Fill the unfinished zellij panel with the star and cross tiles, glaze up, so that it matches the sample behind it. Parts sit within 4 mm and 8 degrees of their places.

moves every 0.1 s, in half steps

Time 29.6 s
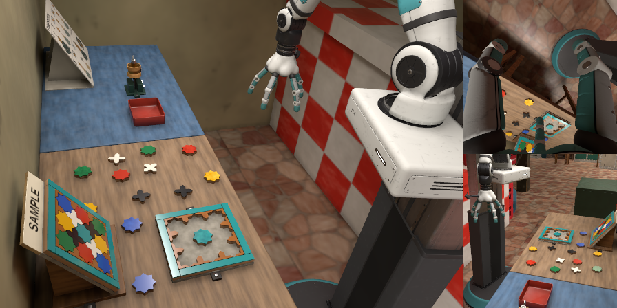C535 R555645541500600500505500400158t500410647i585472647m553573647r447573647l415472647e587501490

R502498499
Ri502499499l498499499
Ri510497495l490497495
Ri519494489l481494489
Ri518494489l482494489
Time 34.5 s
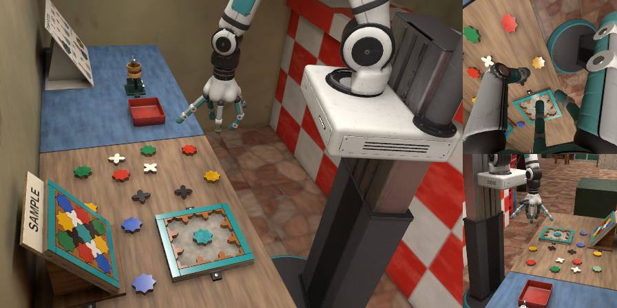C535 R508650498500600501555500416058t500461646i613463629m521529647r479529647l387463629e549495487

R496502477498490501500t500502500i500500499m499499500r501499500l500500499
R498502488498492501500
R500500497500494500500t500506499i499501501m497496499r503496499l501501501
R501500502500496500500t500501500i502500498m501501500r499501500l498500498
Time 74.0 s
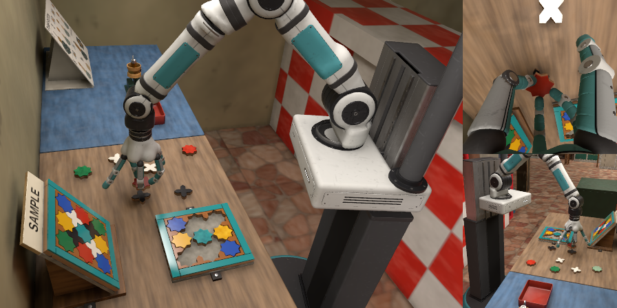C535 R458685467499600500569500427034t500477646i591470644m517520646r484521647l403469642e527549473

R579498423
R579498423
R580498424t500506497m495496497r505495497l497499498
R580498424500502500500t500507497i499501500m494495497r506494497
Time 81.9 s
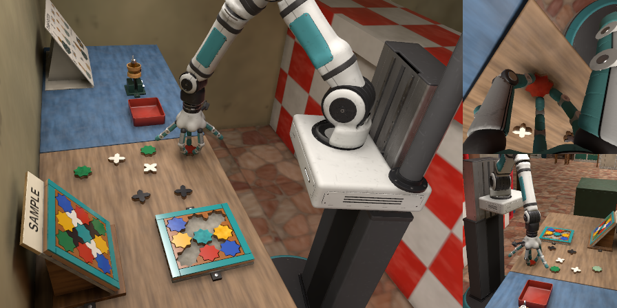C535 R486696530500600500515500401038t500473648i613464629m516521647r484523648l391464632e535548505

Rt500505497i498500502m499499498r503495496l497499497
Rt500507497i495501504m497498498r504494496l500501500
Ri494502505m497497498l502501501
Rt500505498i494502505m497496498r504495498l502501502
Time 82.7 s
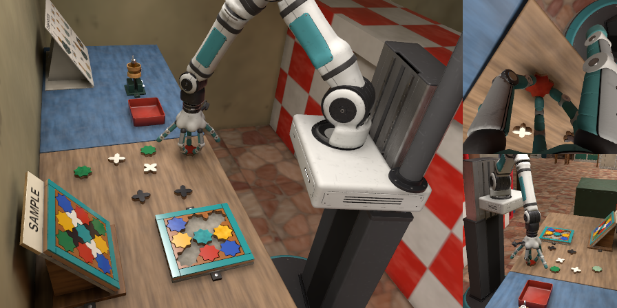C535 R486696530500600500515500401035t500476646i601467639m516521646r484520647l397467638e535548504

R503478500i494502504l503501502
R502462496t500504498i493502504m496497498r505496497l504501503
R506454476500502500500i493502504l503501502
R508452451500504500500
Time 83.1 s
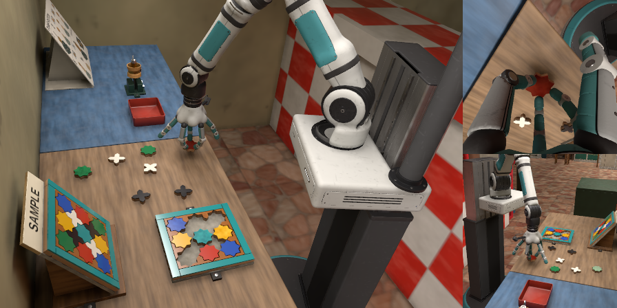C535 R487690528500600500515500401034t500477646i594469643m517520646r484520647l400467640e539544502

R512464424500506500500i496501502l500500499
R515480403500506500500
R517490394500506500500
R517496394499506498500
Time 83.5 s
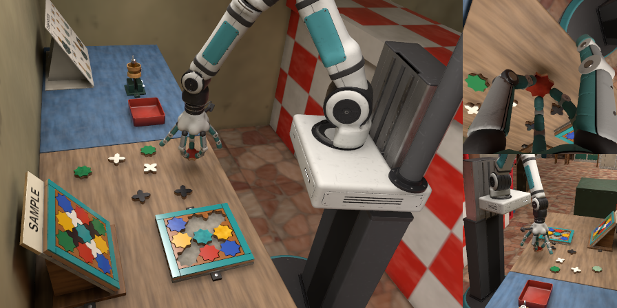C535 R490684506500600501510501400034t500477646i591470644m517520646r484520646l404469643e543537491

R517498394497506500500t500505498i499501500m495497498l496499497
R516498395498506501500m495496497r506495497
R517498394500506500500t500506497m494495497r506494497
R517498394499506498500
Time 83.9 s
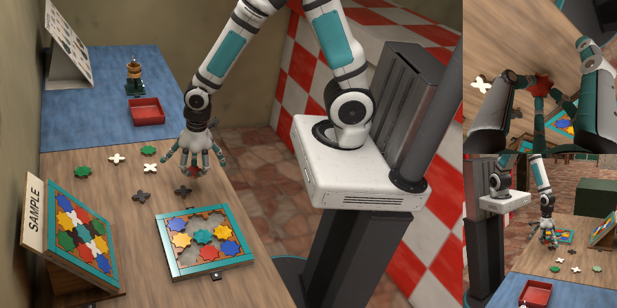C535 R492684486500600501506501400034t500477646i589471645m517520646r484520647l405469643e545535480

R517500394497506500500
R516498395498506501500i500500501
R517498396498506501500
R517500396497506500500
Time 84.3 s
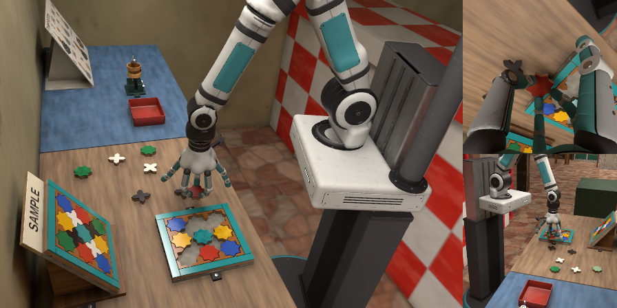C535 R496685463499600501501501400034t500477646i590471645m517520646r484520647l405469643e547534470

R515504406497508500500
R512510419497506500500
R510512441497506500500
R506514464
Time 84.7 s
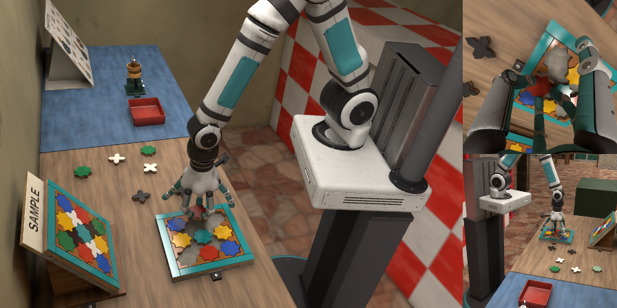C535 R498687445500600501496501400034t500477646i590471645m517520646r484520647l405469643e546535461

R503508485
Rt500504498i500500499m496497498r505496497
R501498502i501500499
hold
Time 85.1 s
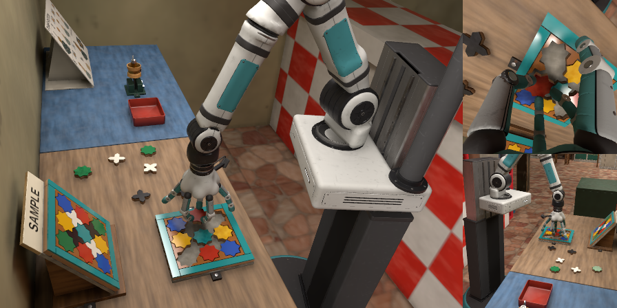C535 R499688443500600500496500400034t500476646i590471645m517520646r484520647l405469643e545536460

hold
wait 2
R501498504
hold
R503498503500502500500
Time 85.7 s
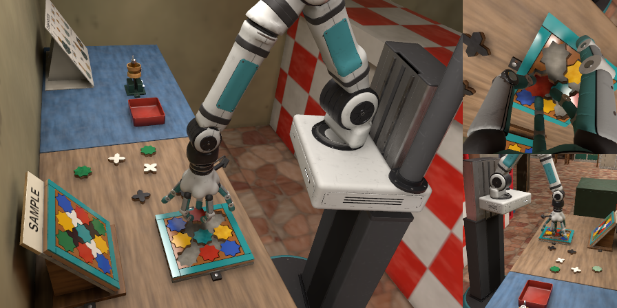C535 R498688443500600500496500400034t500476646i590471645m517520646r484520647l405469643e545536460

hold
hold
R500504503
R500510503
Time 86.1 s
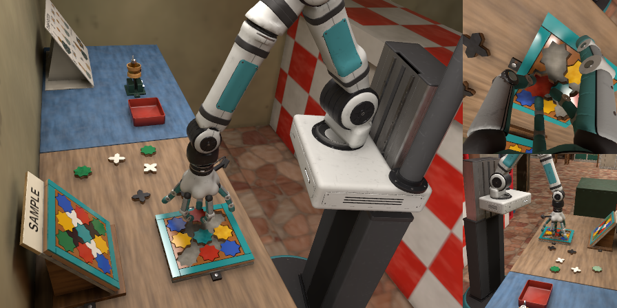C535 R498689443500600500495500400034t500476646i590471645m517520646r484520647l405469643e545537460

R500516503500502500500
R500516503
R501514502
R503512503i501499500l496498497
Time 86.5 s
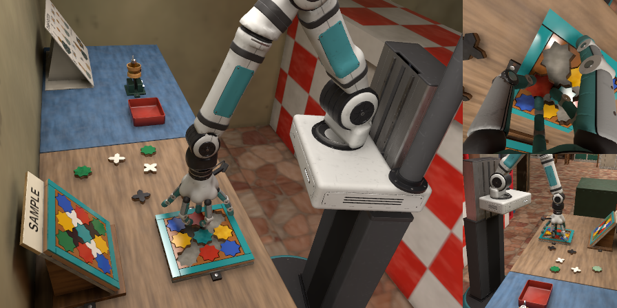C535 R498692443500600500494500400034t500476646i590471645m517520646r484520647l405469643e542539459

R503506503t500500499i506498497m498500499r503499498
R501502502t500494501i514495491m501504500r499504500l490497493
Rt500490501i515495490m503507500r497507500l486496489
Ri515495489m503507501r496508501l486496490
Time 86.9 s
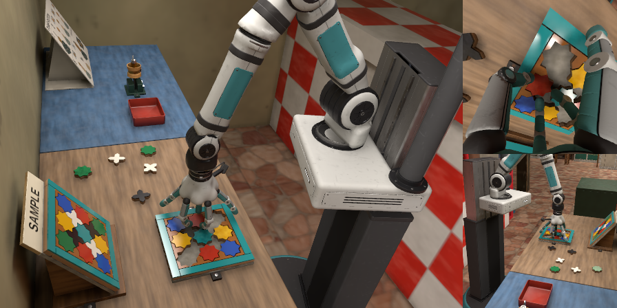C535 R498693443500600500494500400041t500471646i602467638m518523646r483523646l399467639e541539458

Ri510497492
Rt500498500i507498494r498502500l495498496
Rl495498495
hold
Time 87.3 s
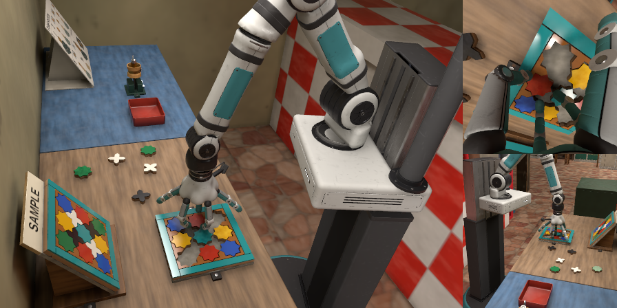C535 R498693443500600500494500400052t500466646i612464629m520528647r480527646l390464631e541539458

Rl497499497
hold
hold
R501480502t500499500m501501500r500501500
R500462506
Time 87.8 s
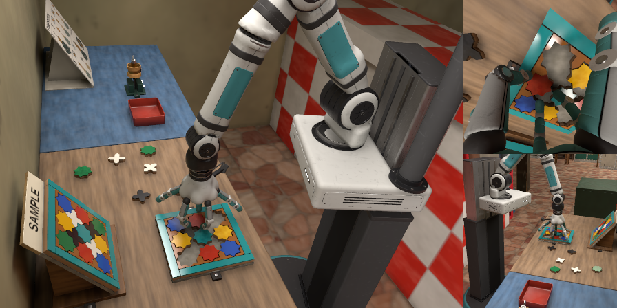C535 R498692443500600500494500400052t500466646i613464629m520528647r480527646l388463629e542539459

R491456523500496500500
R476462546500494500500
R460478573500494500500
R450492592500492500500
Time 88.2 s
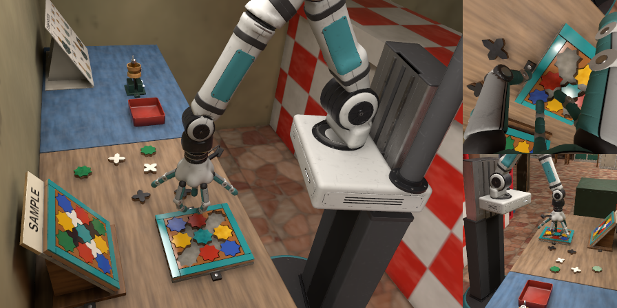C535 R494685450500600500497500400054t500465646i613464629m520529647r480528646l388463629e545535465

R445498599500492500500
R445498599500494500500
R445498599501494502500
R446498601501492502500
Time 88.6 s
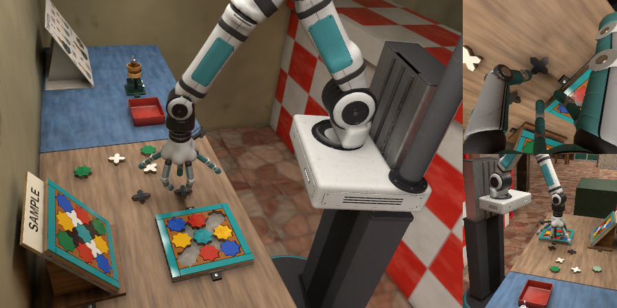C535 R481684473500600499503499400054t500465646i613464629m520529647r480528646l388463629e540538475

R445500602501492502500
R444500600503494500500
R445498599503494500500
R445498599501492502500
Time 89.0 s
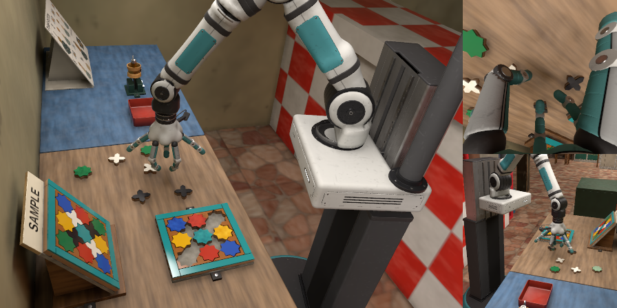C535 R469684495500600500508500400054t500465646i613464629m520529647r480528646l388463629e533544485

R445498599501492502500
R447500598501494502500
R450510590501494502500
R457520576500494500500
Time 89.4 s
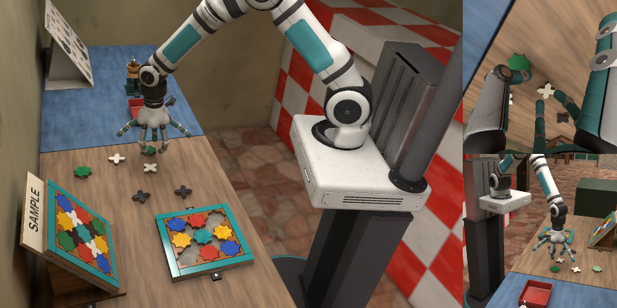C535 R458685513500600500513500401054t500465646i613464629m520529647r480528646l388463629e527552495

R470522554500494500500
R483516535501494502500
R493506516
hold
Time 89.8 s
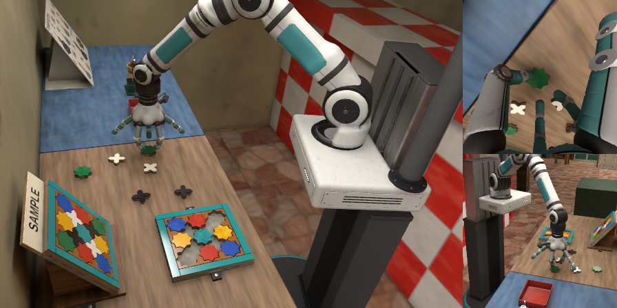C535 R452689524500600499517499402054t500465646i613464629m520529647r480528646l388463629e523558499

R500498500
hold
R500500500
R500514500500496500500
R500530503500494500500t500501500m499498500r501499500
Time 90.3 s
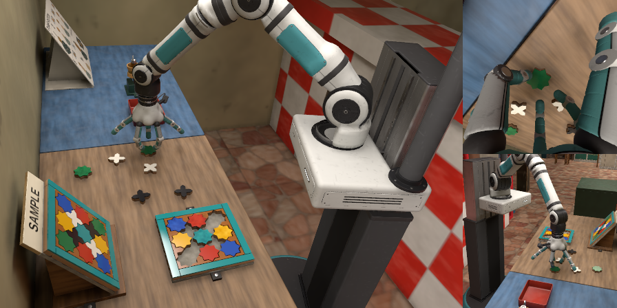C535 R452690524500600500518500402054t500465646i613464629m520529647r480528646l388463629e523559499

R500534503t500505500m497495500r503496500
R503526500t500508500m495493500r505493500
R503512500t500510500m494491500r506491500
Rt500503500m499499500r501498500
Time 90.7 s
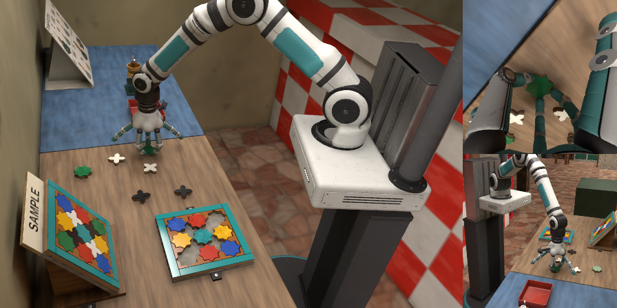C535 R451696524500600500520500402040t500472647i613464629m516522647r484523647l388463629e520562500

Rt500502498i498500502m498498498r502498498l502501502
Rt500502497i494502505m498498497r502497497l505502505
Rt500506498m496495498r504495498l506502505
Ri494502505m496495498r504495498l506502505
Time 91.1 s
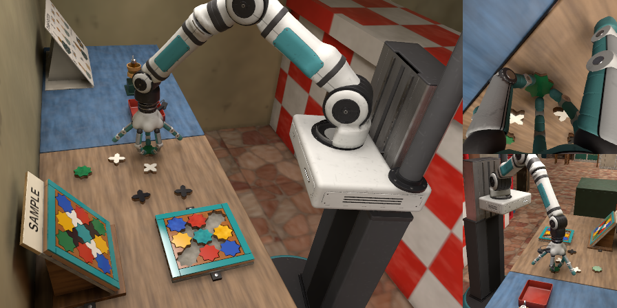C535 R451696524500600500520500402036t500475645i608465633m516521646r484521646l391465633e520562500

Rt500506499i494502505m495495498r505495498l506502505
R502500499t500506498i494502505m495494498r505494498l506502505
Rt500507497i494502504m494494497r506494497l506502504
R502498499i494502504l505502504
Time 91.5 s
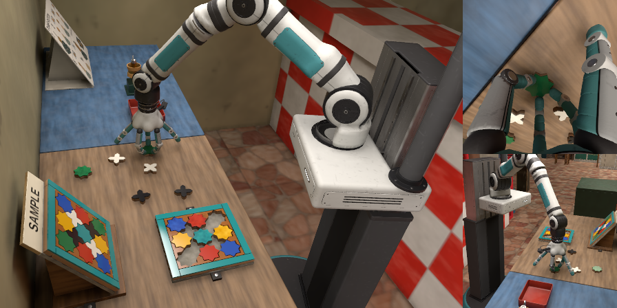C535 R451696524500600500520500402035t500475646i602467639m516520646r484521646l398467639e520562500

R502494499i494502504l504501502
R503478500t500506497i493502504m495495497r505495497l504501503
R505462496t500504498m496496498r504496498l502500501
R517452483500502500500l502501501
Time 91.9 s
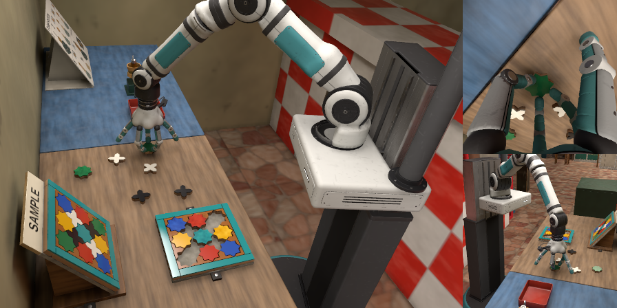C535 R452692524500600500520500402035t500476645i594470643m516520646r484521646l402468641e522559500

R531452463500506500500i497501501l498499498
R549464440500506500500
R560480423500506500500
R566492417500506500500
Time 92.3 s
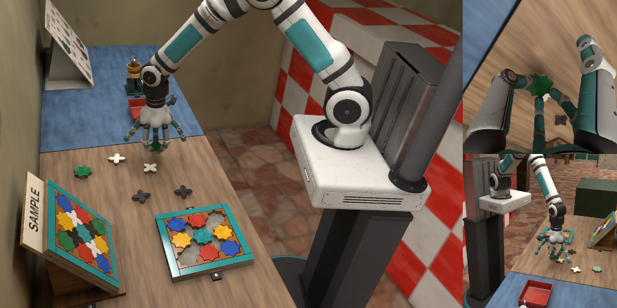C535 R461685512499600500516500401035t500476645i591470644m516520646r483520646l405469643e529549493

R566496417500508500500
R566498417499508498500
R568498419499506498500
R568498419499506498500
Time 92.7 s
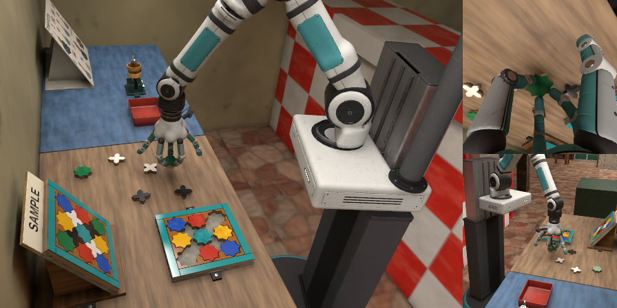C535 R475685494500600500510500401035t500476645i591471644m516520646r483520646l405469643e536541484

R566498417500506500500
R566498417500506500500t500505498i499500501m495496497r505495497l495499497
R568498419499506498500m496496498r505496498
R568498419497508500500m495496497r505495497
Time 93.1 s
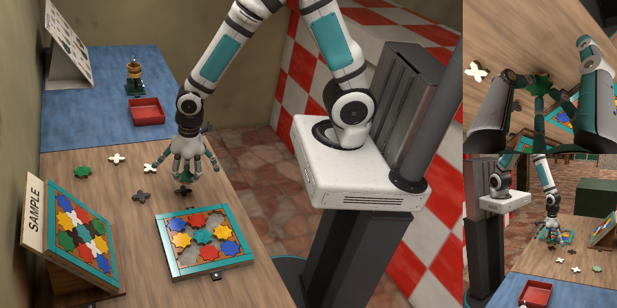C535 R487685479499600501506501400035t500476646i591470644m516520646r483520646l403468642e544536476

R568500419497508500500t500506497i499501500m495495497r506495497
R568498419499506498500t500507497r506494497
R565498422499506498500m494495497
R560504428500506500500
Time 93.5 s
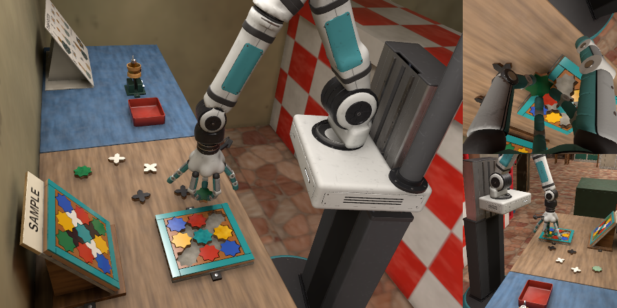C535 R503685459500600501500501400034t500476646i589471645m516519646r483520647l400468640e551532468

R552510438498506501500
R539514454497506500500
R525514471499506498500
R511508488
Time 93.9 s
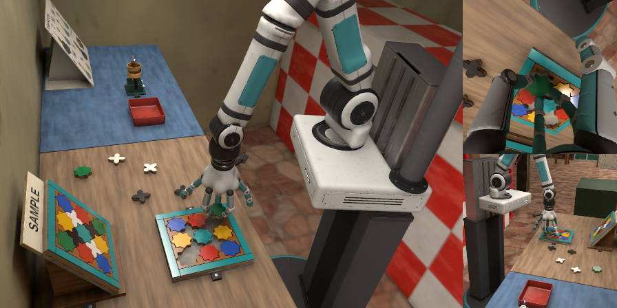C535 R512688448500600501496501400034t500476646i589471645m516519646r483520647l400468640e552532462

Rt500504499m496497498r505496498
R503498503497500500500
R503498503t500504498i501499500
hold
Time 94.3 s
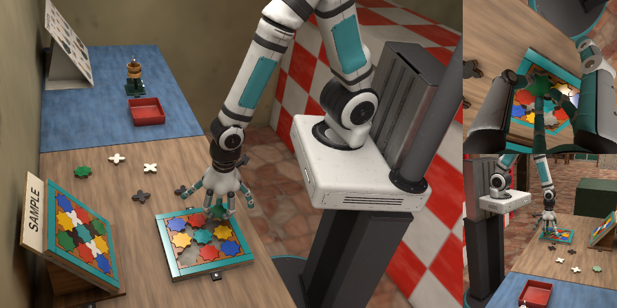C535 R512688448500600500495500400034t500476646i590471645m516519646r484520647l400468640e552533462

hold
R500504503
R500510503
R498516501
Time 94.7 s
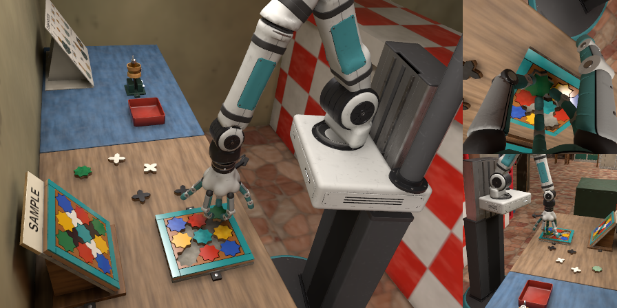C535 R512689448500600500495500400034t500476646i591470645m516519646r484520647l400468640e550533462

R500516503
R501516502
R501512502r504497497l499500499
Rt500501499i506498497m498499499r503499498l496499497
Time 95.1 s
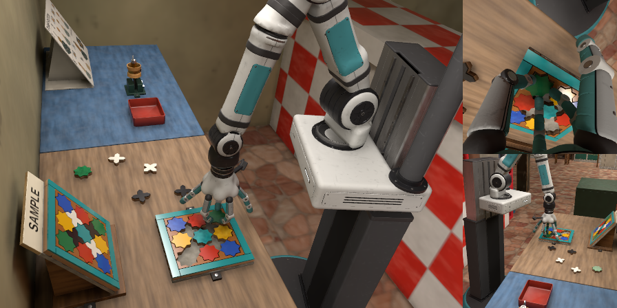C535 R512693448500600500495500400034t500476646i591470645m516519646r483520647l400468640e547535460

Rt500495500i513496492m501504500r499504499l492497494
Rt500491501i518494488m504508500r497507500l491497493
Ri517495487l488496489
Rt500495501l491497492
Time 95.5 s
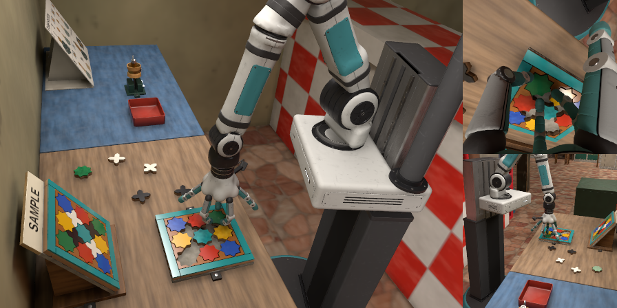C535 R512693448500600500495500400047t500468646i608465634m519525646r481525646l394466635e547535460

R501500502
Rt500499500i502499498r499501500l496499496
Rl498499498
Rl498499498
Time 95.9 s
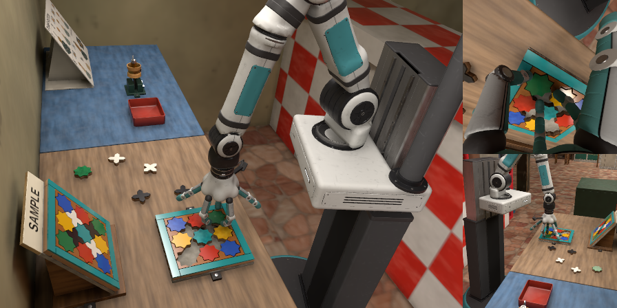C535 R512693448500600500495500400051t500466647i613463629m520527646r480527647l389464631e546536460

hold
Rl499500499
hold
R501496502t500499500m501501500r499501500
R501480502
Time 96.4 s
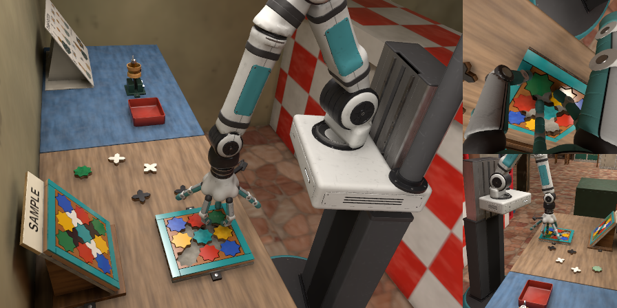C535 R512693448500600500495500400052t500466646i613463629m520527646r480528647l388464630e547536460

R498464504
R481458511500504500500
R457464521500506500500
R427478531500508500500
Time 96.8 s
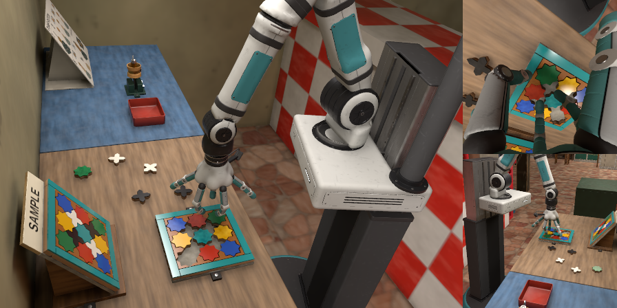C535 R507685449500600500493500400054t500465646i613463629m521528646r479528647l387464629e551532464

R407492539500510500500
R399498541500508500500
R399498541500508500500
R402498542501508502500
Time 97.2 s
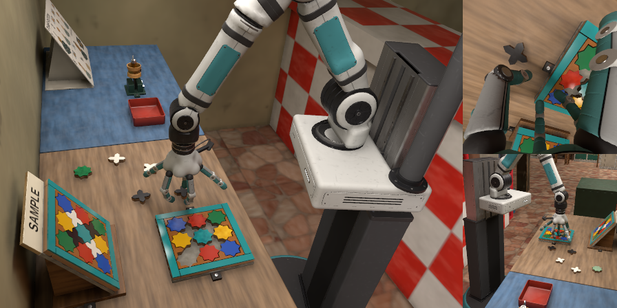C535 R483685459500600499486499401054t500465646i613463629m521528646r479528647l387464629e542537468

R402498542501508502500
R402498542501510502500
R399498541501510502500
R399498541501508502500
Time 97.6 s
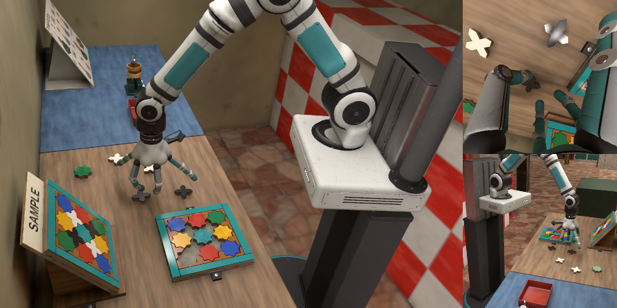C535 R464684466500600500480500402054t500465646i613463629m521528646r479528647l387464629e531545471

R399498541498508501500
R402498542498508501500
R402498542501508502500
R402498542501510502500
